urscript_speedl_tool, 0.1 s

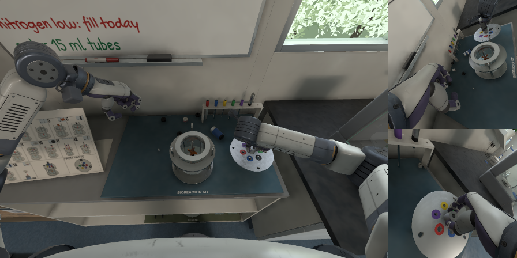R 254 547 346, 0 100 0, 92 0 39, 19, tips 16 30 124, 24 64 125, 6 65 125, -10 42 56, -22 41 51. L -217 339 346, 0 100 0, -76 0 -65, 17, tips 17 -24 106, 17 -69 107, 6 -44 74, -10 -40 66, -21 -39 60. Base. Head 0 50. Camera 1435, 0 77 64, 100 0 0

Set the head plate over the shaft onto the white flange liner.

speedl(in_tool([-0.005, 0.000, -0.132, 0.00, 0.00, 0.00]), a=5) # right
rq_move(243) # right
set_thumb([0.000, 0.000, 0.000]) # right
set_index([0.000, 0.000, 0.000]) # right
set_middle([0.000, 0.000, 0.000]) # right
set_ring([0.000, 0.000, 0.000]) # right
set_little([0.000, 0.000, 0.000]) # right
speedl(in_tool([0.000, 0.000, 0.000, 0.00, 0.00, 0.00]), a=5) # left
rq_move(209) # left
set_thumb([0.000, 0.000, 0.000]) # left
set_index([0.000, 0.000, 0.000]) # left
set_middle([0.000, 0.000, 0.000]) # left
set_ring([0.000, 0.000, 0.000]) # left
set_little([0.000, 0.000, 0.000]) # left
set_base([0.000, 0.000, 0.00])
set_head([0.00, 0.00])
